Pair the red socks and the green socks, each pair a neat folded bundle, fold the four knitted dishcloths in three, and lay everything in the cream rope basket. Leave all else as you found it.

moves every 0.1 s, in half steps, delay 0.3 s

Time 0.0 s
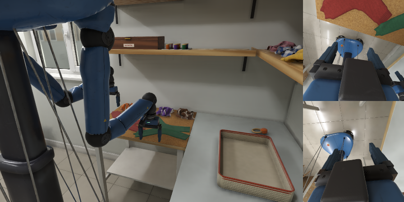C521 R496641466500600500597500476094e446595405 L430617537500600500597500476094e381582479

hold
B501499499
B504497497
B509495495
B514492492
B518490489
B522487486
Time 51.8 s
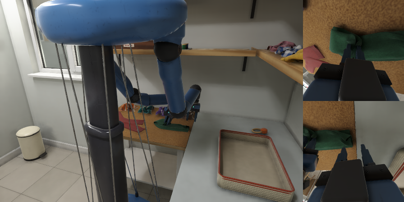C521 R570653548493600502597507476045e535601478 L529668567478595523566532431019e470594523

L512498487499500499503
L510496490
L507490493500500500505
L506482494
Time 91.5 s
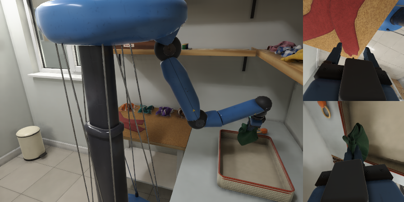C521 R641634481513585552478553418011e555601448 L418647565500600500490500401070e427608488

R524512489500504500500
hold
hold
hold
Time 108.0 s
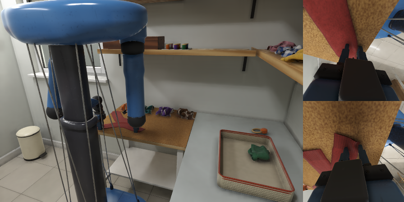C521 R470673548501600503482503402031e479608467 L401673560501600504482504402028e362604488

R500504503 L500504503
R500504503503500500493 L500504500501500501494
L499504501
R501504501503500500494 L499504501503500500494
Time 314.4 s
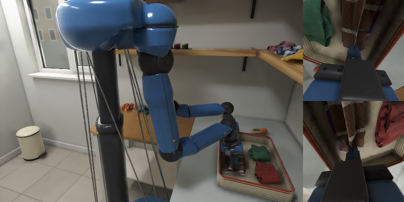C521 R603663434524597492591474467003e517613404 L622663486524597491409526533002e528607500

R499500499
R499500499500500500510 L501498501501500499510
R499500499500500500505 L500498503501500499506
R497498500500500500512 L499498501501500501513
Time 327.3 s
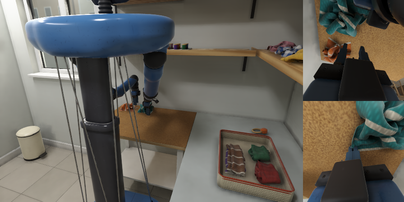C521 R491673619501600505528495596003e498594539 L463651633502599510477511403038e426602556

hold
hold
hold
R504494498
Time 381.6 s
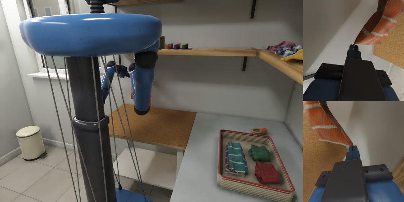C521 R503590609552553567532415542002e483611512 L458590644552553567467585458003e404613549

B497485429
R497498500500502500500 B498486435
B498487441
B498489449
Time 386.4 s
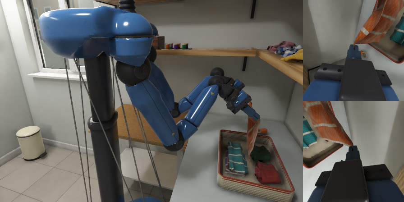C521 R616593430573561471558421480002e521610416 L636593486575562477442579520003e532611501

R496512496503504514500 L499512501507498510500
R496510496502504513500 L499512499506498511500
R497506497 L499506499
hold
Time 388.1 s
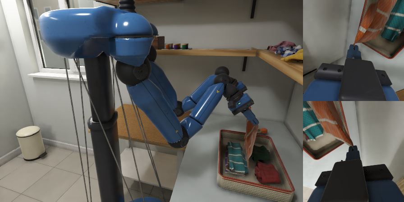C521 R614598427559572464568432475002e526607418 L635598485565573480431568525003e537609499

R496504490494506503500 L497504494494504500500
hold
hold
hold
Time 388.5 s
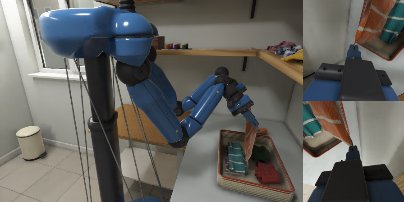C521 R613599425556572459569432475002e526607418 L634599483564573475431568525003e537609501

hold
hold
hold
hold
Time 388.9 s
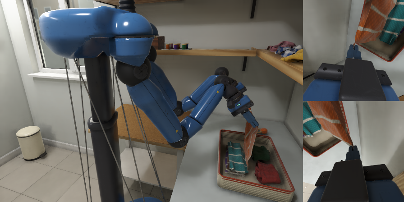C521 R613600425555572458569432475002e526607418 L634599483563573474431569524003e537609501

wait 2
R500502500501498499500 L499510501501500501500
R499506501503498500500 L499518501
R499508501504498501500 L499518501501500501500
R500508503504496501500 L500516503503498503500
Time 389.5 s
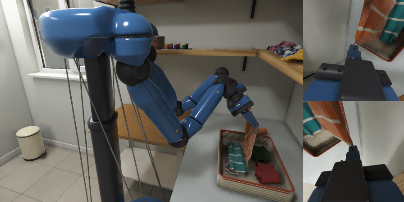C521 R613600425556572458569432475002e526607418 L634600483563573474431568524003e537609501

R499508504504496501500 L499516504
R496506504504498501500 L494514503503498500500
R493506504504498501500 L492510503504498501500
R487506505504496501500 L490508504
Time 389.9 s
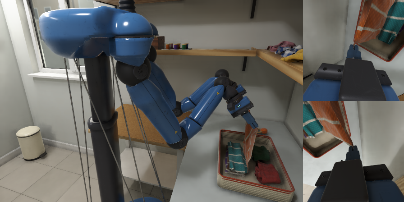C521 R613601425556573461570433475002e525608417 L634604484562574476430567525003e535610501

R485506505 L487506507501500501500
R483506506503500503500 L482504508503498503500
R480504509503500503500 L479504508
R478502509503498503500 L478504506500500503500
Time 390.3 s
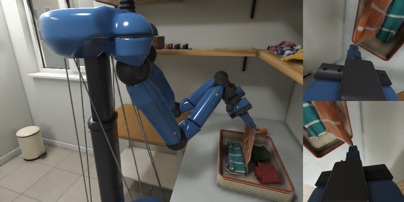C521 R611603426557575465571434474002e524609416 L632606485562575478429566526003e533611500

R476504508 L476502508502500504500
R476506508502500504500 L476504508
R478508506503500506500 L478508509503498503500
R479512508503500506500 L479514508503498506500
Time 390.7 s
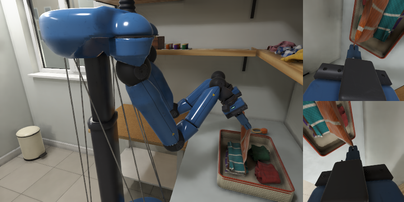C521 R607604428556576467572436474002e521610416 L628607486560577479428564526003e530612501

R480518509503500506500 L480516506503500506500
R480522509503498506500 L480520509503500506500
R480522506503498506500 L480522509504498507500
R480522506503500506500 L482522508
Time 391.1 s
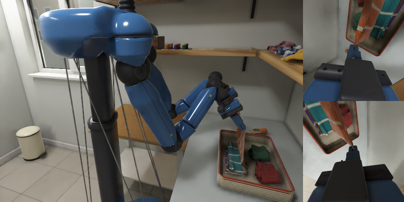C521 R602606430553579468574439473002e519611416 L623610488558579481425561527003e527614501

R482522508503500506500 L483522506503500506500
R483524506503498506500 L483522506503500506500
R485524507503498506500 L483522506503500506500
R486522506503500506500 L483522506503500506500
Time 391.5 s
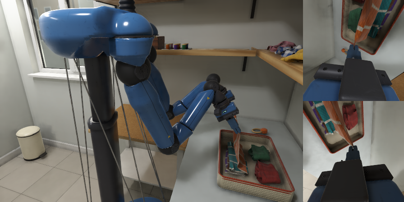C521 R598611431550581470577443472002e516613415 L619615490555582484423558528003e523615501

R485524505503500506500 L486522506502500504500
R486526506504500504500 L486522506502500504500
R486524506504500504500 L486524506502500507500
R487524505503498506500 L487524505502500507500
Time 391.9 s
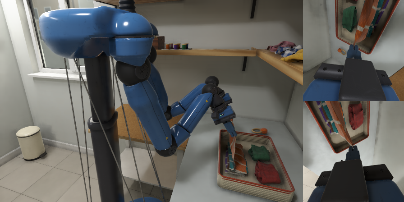C521 R594617433547584472579446471002e513614413 L615620491552584485421554529003e520616502

L493514502
R500504500
R500500500
hold
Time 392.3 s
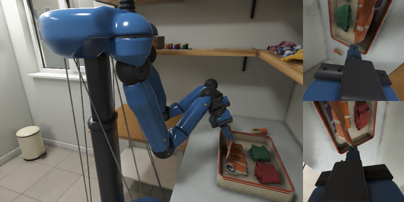C521 R592622434544586475581450471002e510615412 L613625492548587486418550529003e517617502

hold
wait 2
R500502500501500501500 L500504503
R499506501 L500508503501500501500
R499510501503500503500 L499510501
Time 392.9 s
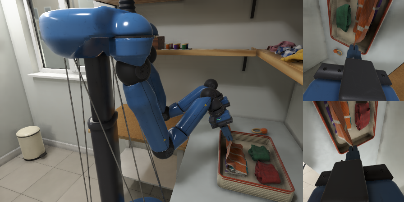C521 R592622434544586475581450471002e510615411 L613625492548587486418550529003e517617502

R500512500 L500510500500500503500
R504514498503498503500 L503512500502500504500
R508516497504498504500 L508514497500500506500
R514518494504500504500 L515518495500500506500
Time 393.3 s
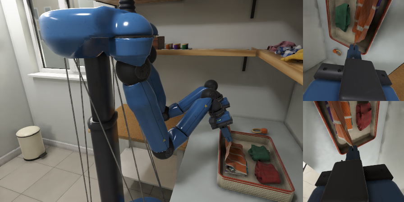C521 R592624434543587476582451470002e510615411 L613627493547587487418549530003e517617502

R521518492503500506500 L522518494500502506500
R522520494503498506500 L524518492502502507500
R524520492503498506500 L524518492502500507500
R525520491504500507500 L525518491502500507500
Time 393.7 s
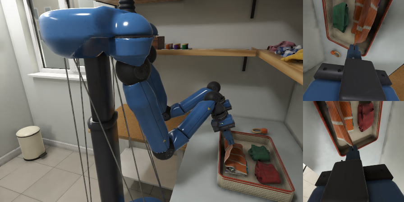C521 R594628433541589479584454469002e510615410 L615630492544589487416545530003e519616502

R527520489504500507500 L527520489502500507500
R528520491504500507500 L527520489502500507500
R529520489506500508500 L528518491503500508500
R529520489506498508500 L529518489502502510500
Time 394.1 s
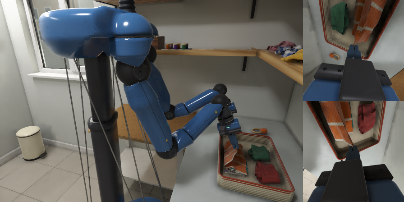C521 R599632432537591481586459469002e514614410 L620634491539591487414541531003e525614501

R529518489504498507500 L529518489500502508500
R527518489504500507500 L529518489502500507500
R527516489506500508500 L527516489503500508500
R527516489506500508500 L527514489503500508500
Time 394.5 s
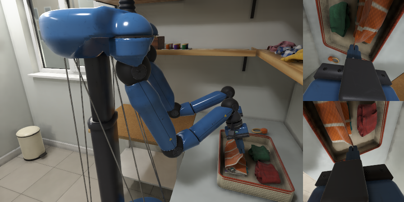C521 R606637429531594485589466468002e519612409 L627639488532594489412534532003e533611500

R528514491506498506500 L527514489503500508500
R527514489506498506500 L527516489503500508500
R524512492507500507500 L525514491504500507500
R514508494 L515506495
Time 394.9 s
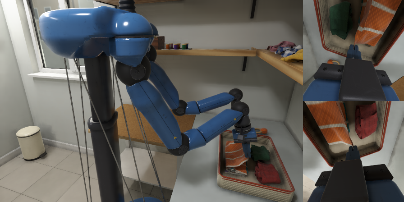C521 R612641427525596489590473467002e525610409 L634643486525596490409527533003e540607498

hold
hold
hold
hold
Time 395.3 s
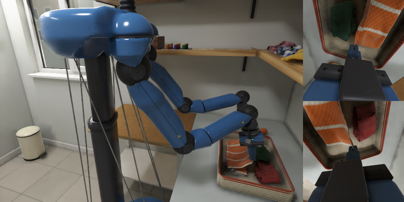C521 R617644425521597493591477466002e530607408 L638646484521597493408522533003e547602496

hold
R500506503500500503500 L499506501499500501500
R497512506 L496512504500500503500
R494512506 L494514506
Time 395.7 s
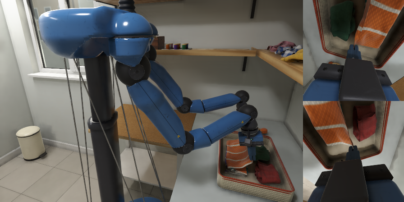C521 R617643425522597493591477466002e530607408 L638645484522597493409523533003e547602497

R493512504500500503500 L494512506501500501500
R493512504 L494510503
R494512503501500501500 L494510503500500503500
R492512503501500501500 L493510502
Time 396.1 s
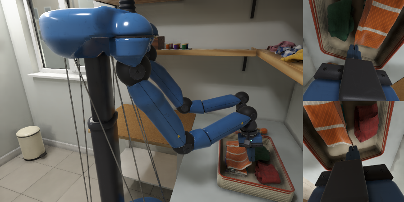C521 R616646426520598493592478466002e530607408 L637648485520598493408521533003e547603497

R492512503502500504500 L493508502501500501500
R490510504 L492508503503500503500
R489508503501500501500 L490508504
R486510503500500503500 L489508503500500503500
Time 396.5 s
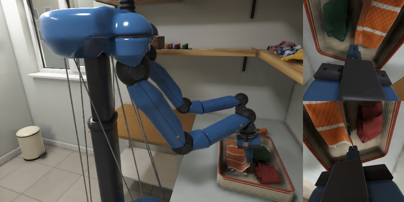C521 R614649427519598493592480466002e529608408 L636650486519598493408520533003e546603497

R485510505502500504500 L486508503500500503500
R483508506 L485506505500500503500
R483508506500500503500 L485506505502500504500
R483508506502500504500 L485508505502500504500
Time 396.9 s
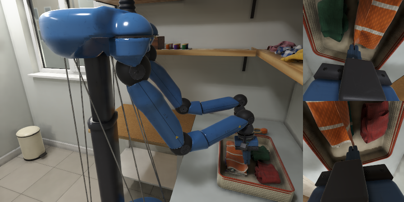C521 R612651428516598494592482466002e528609408 L634652486517598494407518534003e545604497

R483508506503500506500 L483508506502500504500
R480508506 L485506507502500504500
R480508506502500504500 L483506506502500504500
R480508506502500504500 L480506506502500504500
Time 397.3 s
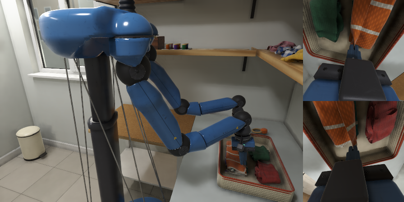C521 R608653429514599495593485466002e526610408 L630654487514599495407515534003e543605498

R479506508502500504500 L480506506502500504500
R478506509502500504500 L482504508502500504500
R478506509503500506500 L480504509502500504500
R480506506502500507500 L480504506502500504500
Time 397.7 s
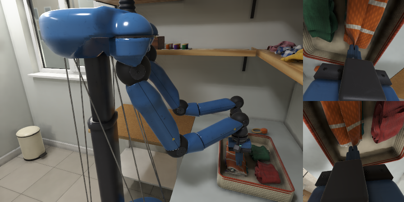C521 R604655431511599496593488466002e523611408 L626656489511599496407511534003e541606498

R485506505 L485504505503500506500
R492506503500500503500 L493504502502500504500
R499506501 L499506501500500503500
R504506498503500503500 L503506500
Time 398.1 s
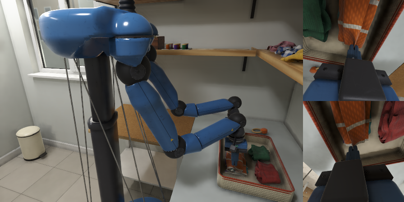C521 R600656432507600497594492466002e521612407 L622657490508600497406508534003e539608498

R506508497 L504506498501500501500
R504504498
hold
hold
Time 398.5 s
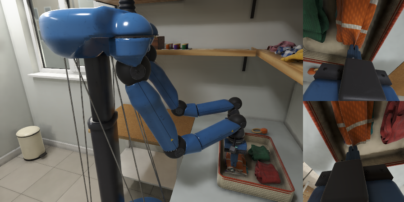C521 R599658432505600498594494466002e521612407 L622658491506600498406506534003e539608498

hold
R497500500499500501510 L499500501500500500505
R496500502499500501513 L497500500500500500512
R496500502 L496500502
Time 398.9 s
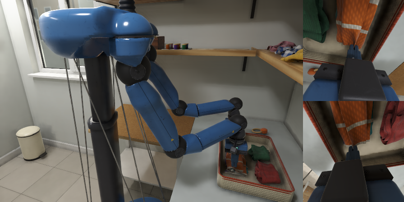C521 R600658432505600498594494466002e522612407 L622658490505600498406506534003e540607498

R494498500500500500522 L494498503500500500521
R493498502 L494496503
R494496503501500499514 L494496500500500500505
R496492502500500497500 L494494500499500499500
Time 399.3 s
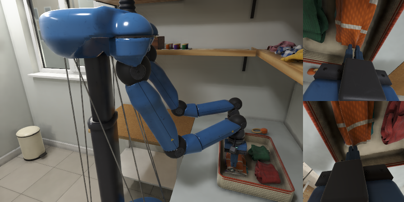C521 R599658432505600498594495466007e522612408 L622658491505600498406506534018e539608498

R496488502498500496505 L496488502497500497505
R496484502 L496482502498500496500
R497478500498500496508 L496478502498500496508
R500476500497500492500 L500476500498500493500
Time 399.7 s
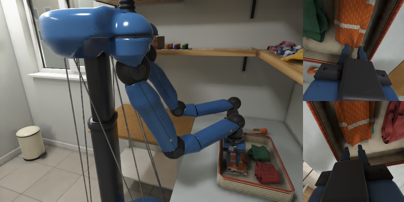C521 R598657433507600498594493466034e520612407 L621657491506600498406507534034e538608499

R501476499496500490508 L503476500497500489508
R507474498496500490500 L506476497495500487500
R513474495495500487507 L510474496495500487507
R517472494495500487500 L514472494497500489500
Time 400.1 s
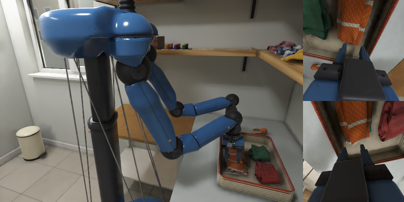C521 R598652433511599496593488466048e519613407 L620652491511599496407512534048e536609499

R518470492495500487508 L517470494496500490508
R522468491495500487500 L521468492494500489500
R525468491495500487508 L524468492495500487508
R529466489495500487500 L527466489495500487500
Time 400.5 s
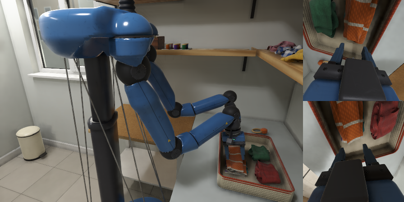C521 R601646432520598493592478467063e518613408 L623646490520598493408521533063e534611499

R532464489497500489507 L529464489495500487507
R535462486497500489500 L532462489495500487500
R535462486494500489500 L531462488497500489500
R522476491496500493500 L520476491498500493500
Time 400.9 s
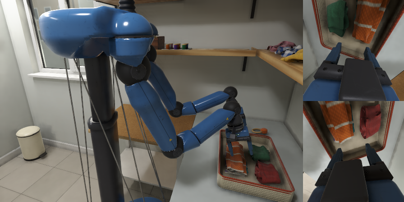C521 R607639430530595490589469468079e519612408 L628639488529595489411531532079e535610499

hold
L500498500
hold
hold
